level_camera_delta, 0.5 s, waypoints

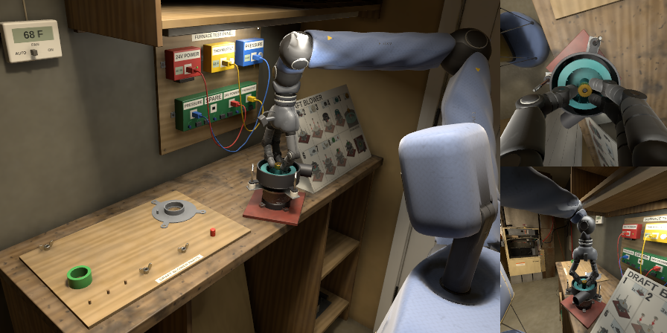R 107 507 1124, -1 100 -1, -52 0 86, 18, tips 0 -22 175, 15 18 177, -15 20 178. Base. Camera 654, 2 42 91, 100 -4 0

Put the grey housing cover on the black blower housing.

R501500500500500500508t500496502i500506501m500502500 B500500500
